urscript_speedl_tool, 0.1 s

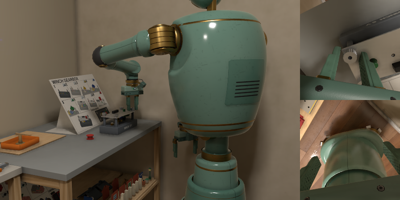R 181 519 1565, 0 100 0, 88 0 48, 110. L -95 301 1664, 0 100 0, -86 0 -52, 34. Base. Camera 1202, 0 15 99, 100 0 0

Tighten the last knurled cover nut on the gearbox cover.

speedl(in_tool([0.000, 0.000, 0.000, 0.00, 0.00, 0.00]), a=5) # right
rq_move(0) # right
speedl(in_tool([-0.003, -0.007, 0.003, -0.03, 0.00, -1.92]), a=5) # left
rq_move(255) # left
set_base([0.000, 0.000, 0.00])
